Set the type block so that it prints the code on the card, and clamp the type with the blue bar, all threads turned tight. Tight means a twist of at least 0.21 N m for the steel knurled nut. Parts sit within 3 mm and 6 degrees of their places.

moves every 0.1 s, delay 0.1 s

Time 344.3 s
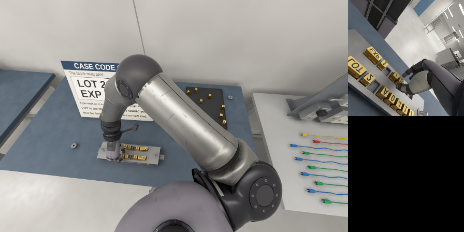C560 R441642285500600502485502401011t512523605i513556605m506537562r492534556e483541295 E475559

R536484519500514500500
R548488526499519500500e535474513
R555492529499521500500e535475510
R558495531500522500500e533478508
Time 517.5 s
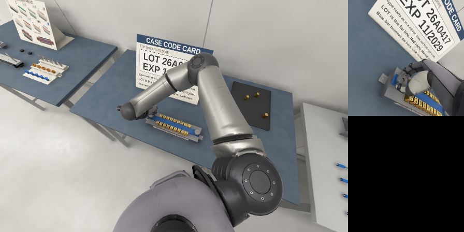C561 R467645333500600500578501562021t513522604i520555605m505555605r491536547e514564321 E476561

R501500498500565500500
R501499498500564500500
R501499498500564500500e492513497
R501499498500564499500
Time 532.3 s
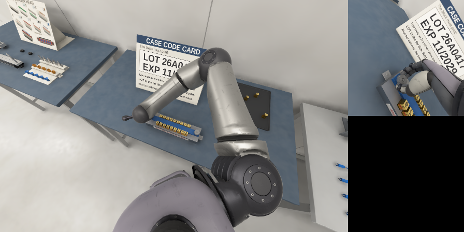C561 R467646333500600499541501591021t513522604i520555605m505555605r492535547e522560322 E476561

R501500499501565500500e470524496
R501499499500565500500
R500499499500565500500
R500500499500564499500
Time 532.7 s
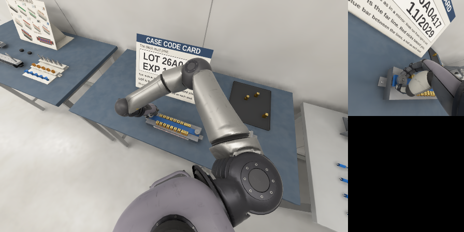C561 R467645333499600500590501543021t513521604i520555605m505555605r492536547e512567321 E476561

R500500499500564499500e486515495
R500499499500564500500
R500499499500565500500
R500499499500565500500
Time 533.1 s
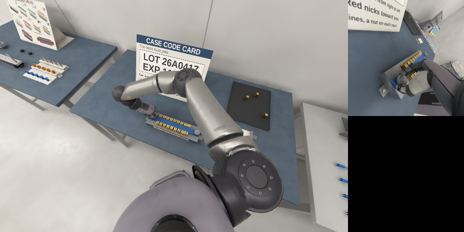C561 R467646333500600500594500465021t512522604i520555605m505555605r492536547e509574319 E476561

R501500499500565500500
R500500499500565500500
R500499499500565500500
R500499499500565499500
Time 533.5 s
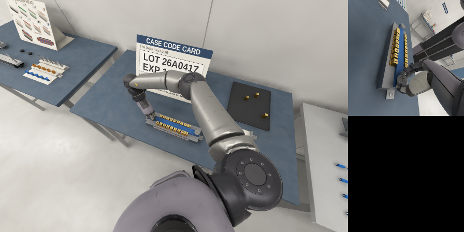C561 R467646333499600500540500408021t512522604i520555605m505555605r492536547e516578321 E476561

R501499500500565499500
R500500499500565500500e554502505
R500500499501565500500
R500499499500561501500
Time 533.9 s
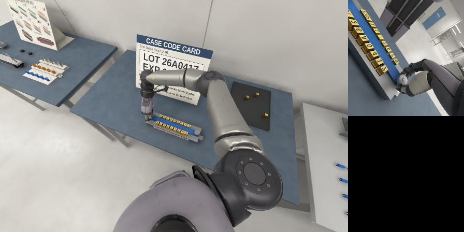C561 R467646333501600500462501407021t512522604i520555605m505556605r492536547e534578323 E476561

R500499499500543501500
hold
hold
hold
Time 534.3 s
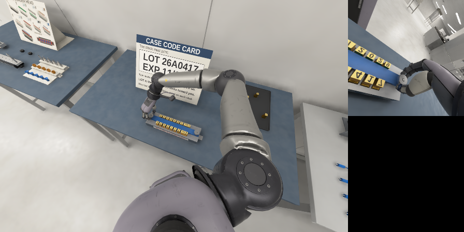C561 R467646333500600500431500428021t512522604i520556605m505556606r492536547e543576322 E476561

hold
R500499499500497500500t502508498i500496499m499495498r500501500
R500499500500493500500t501503500i500499500m500498500r500501500
R500499500500483500500t500499500i500501500m500501500r500499500
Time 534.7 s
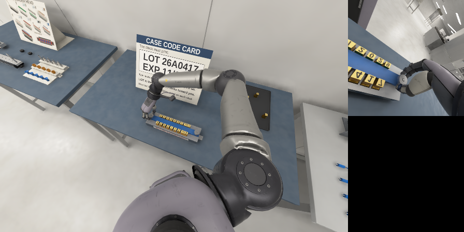C561 R467646333500600500433500426022t512522604i520556605m505556606r492536547e543576322 E476561

R500499499501473500500t500498500i500502500m501502500r500499500
R500500499501459500500t499496500i500503500m500503500
R500500499500447499500t499495500i500504500m500504500
R499500499500440499500t500497500m500504499r500499504
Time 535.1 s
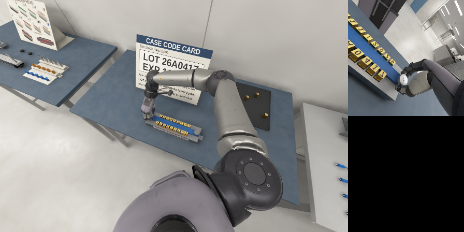C561 R467646333500600500472500404029t512518604i520560606m505560606r492535547e531578323 E476561

R499499498500437499500
R499499498500437500500r500500506
R499498498500437500500r500500505
R500499499500437500500
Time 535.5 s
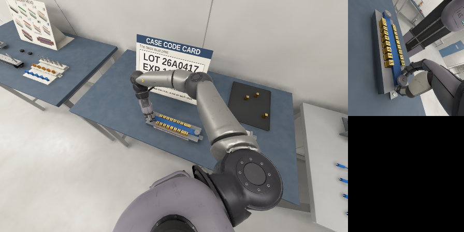C561 R467646333499600500547500412033t512517604i520562606m505563605r492534553e515578321 E476561

R500499499501437500500m500499500r500499502
R500499499501437499500
R500499499501437499500
R499499499500437499500
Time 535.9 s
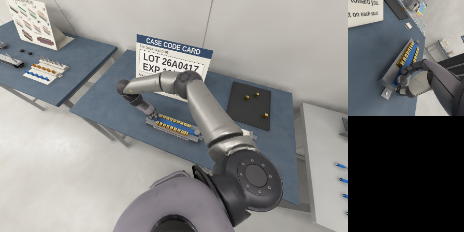C561 R467646333500600500598500479033t512517604i520562606m505562605r492534555e509573320 E476561

R499499499500437500500
R500499499500437500500e512483504
R500499499500437500500
R500499499500437500500
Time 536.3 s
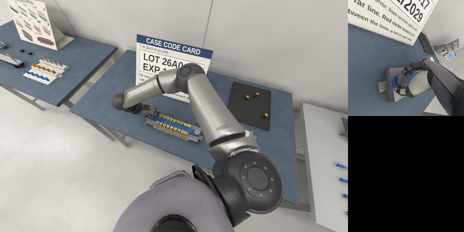C561 R467647334500600500589500546033t512517604i520562606m505562605r492534555e512567321 E476561

R500499499500437500500
R500499498500437500500
R500499498500437500500
R500499498500438500500
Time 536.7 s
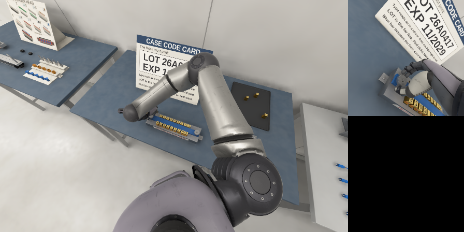C561 R467647334500600500531500595033t512517604i520562606m505562605r492534555e521559322 E476561

R500499499500438500500
R499499499500437500500e541485498
R500499499500437500500
R500499499500437500500
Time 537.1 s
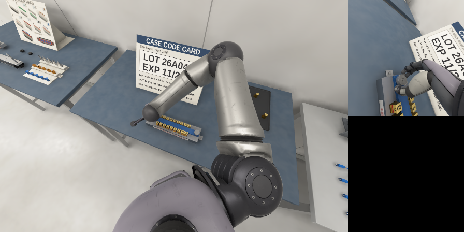C561 R467646333500600500455500589033t512517604i520562606m505562605r492534555e534553321 E476561

R500499499500437500500
R499499499500437501500
R499499500500439501500
R500499501500448500500
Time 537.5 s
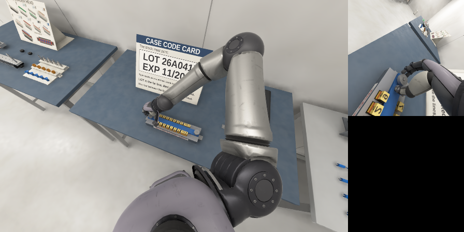C561 R467646333500600500403500524033t512517604i520562606m505562605r492534555e537546319 E476561

R500499500500458500500t500504500i500495500m500496500
R500499500499472500500t500505500i500494500
R500499499499484500500i500494500m500495500
R500499499500495500500t500504500i500497500m500495500
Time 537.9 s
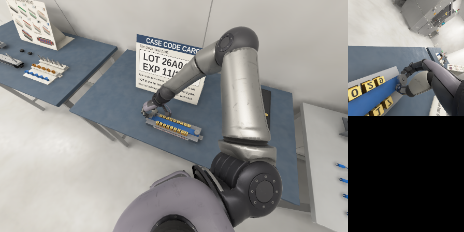C561 R467646333500600500400500492025t512521604i520558606m505558605r492534555e533545319 E476561

R499500499500504499500t500504500i500499499m500500501
R500500499500516500500t500501500i499496499m500499500
R500500499500528500500t501506499i499494499m500497499r500500499
R499499499500543500500t501510497i499492498m500494497r500500497e521509502
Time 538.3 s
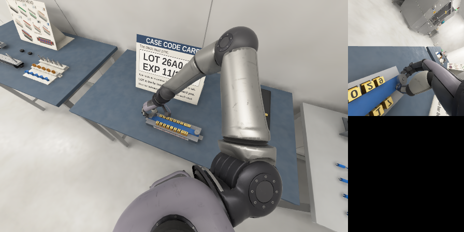C561 R467646333500600500400500507023t512522605i520557606m505558606r492534555e535545319 E476561

R499499499500555500500t502512497
R500499499500563499500t502513496i499493498m500494498
R501499500500566499500i499494499r500500498
R500499500500567500500t503513497r500500498
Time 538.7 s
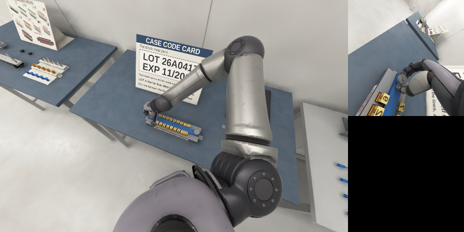C561 R467646333500600499430501571021t512522604i521556605m506556605r492534552e539552321 E476561

R500499500501567500500i498493498r500500498
R500499500501567500500
R500499500501567499500r500501498
R500499499501567499500e458519499
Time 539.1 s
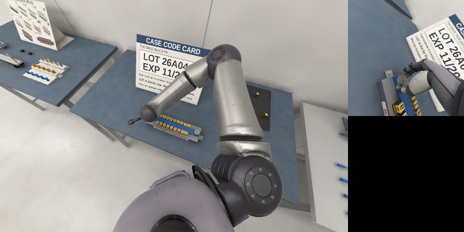C561 R467646334499600499515501599021t510521604i520555605m506555605r492534549e527557322 E476561

R500499499501566499500
R501499499501566499500t506513497i499494499r500501498
R501499499500567499500
R500499499500567500500t510513497
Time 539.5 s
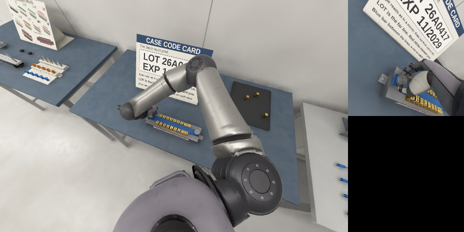C561 R467646333500600500583500556019t506523604i520555606m506554604r492535547e514565322 E476561

R499499500500563500500
R498499502500544500500t513512497i499493498m499498499r500501500
hold
R499499503501507500500
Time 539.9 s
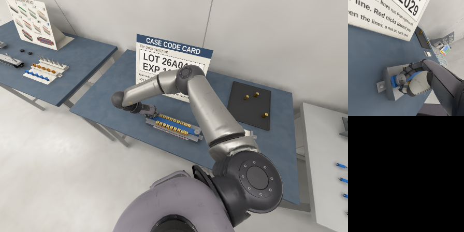C561 R467646333500600499599500511018t507524604i521556606m505554604r492536547e510571320 E476561

Ri498491497
hold
Rt509508498i498493498m500499500
Rt503503500i499498500
Rt500499500i500501500m500501500
Rt500498500i500502500m500502500
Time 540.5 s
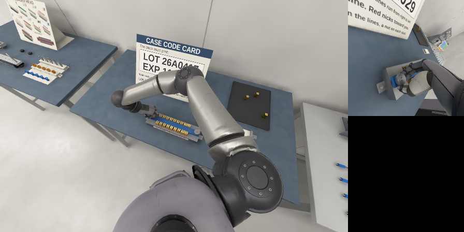C561 R467646333500600499599500510019t506524604i521556606m505554604r492536547e509571320 E476561

Rt501497500i501503500m500504500
Rt502496500i500504500m500505500
Rt505491500i500509499m500511500r500499504
Rt506491501i499507500m500508501
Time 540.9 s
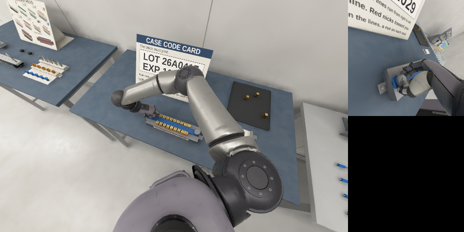C561 R467646333500600500599500510027t507519604i521560606m505558604r492536547e510571320 E476561

Rt504495501i499504500r500499504
Rt502499501m501501501r500499504
R500499499500499500500t501501500r500499504
R500499500500494500500
